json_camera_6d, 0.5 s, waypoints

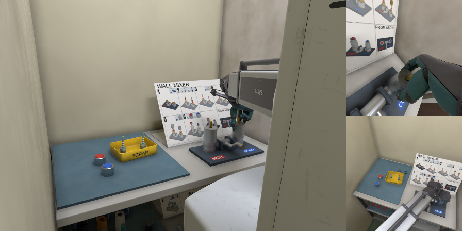R 283 45 1055, -2 96 29, 70 -19 69, 51, tips 10 14 122, 25 78 123, 7 82 123, -8 29 64, -18 31 56. Base. Camera 433, 2 -96 -28
{"arm": {"position": [0.283, 0.045, 1.055], "rotation": [-0.711, -0.216, 0.670, 0.703, -0.188, 0.685], "gripper": 0.051, "thumb": [0.010, 0.014, 0.122], "index": [0.025, 0.078, 0.123], "middle": [0.007, 0.082, 0.123], "ring": [-0.008, 0.029, 0.064], "little": [-0.018, 0.031, 0.056]}, "base": [0.000, 0.000, 0.000]}

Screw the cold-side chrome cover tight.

{"arm": {"position": [0.280, -0.014, 1.036], "rotation": [-0.708, -0.215, 0.672, 0.706, -0.187, 0.683], "gripper": 0.053, "thumb": [0.015, 0.017, 0.122], "index": [0.024, 0.080, 0.123], "middle": [0.007, 0.080, 0.123], "ring": [-0.009, 0.031, 0.078], "little": [-0.018, 0.033, 0.071]}, "base": [0.000, 0.000, 0.000]}
